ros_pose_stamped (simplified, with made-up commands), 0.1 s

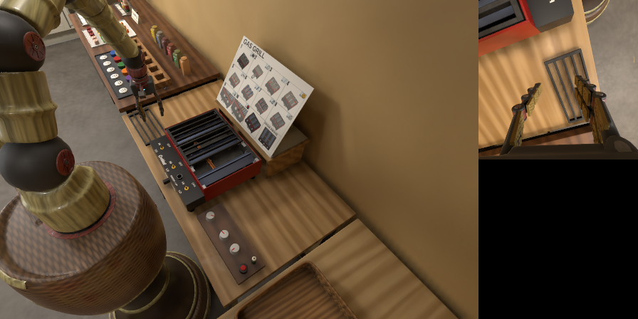R 469 386 124, 0 -1 -100, -87 49 -1, 68. Base. Camera 79 -542 946, 45 43 -78, 69 -72 0
pose: {position: {x: 0.4693, y: 0.3862, z: 0.1244}, orientation: {x: 0.503, y: -0.864, z: 0.004, w: 0.000}}
gripper: {position: 0.0677}
base: {forward: 0.0000, left: 0.0000, turn_left: 0.000}

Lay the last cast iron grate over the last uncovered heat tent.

pose: {position: {x: 0.4620, y: 0.4374, z: 0.0878}, orientation: {x: 0.592, y: -0.806, z: -0.001, w: -0.002}}
base: {forward: 0.0000, left: 0.0001, turn_left: 0.000}
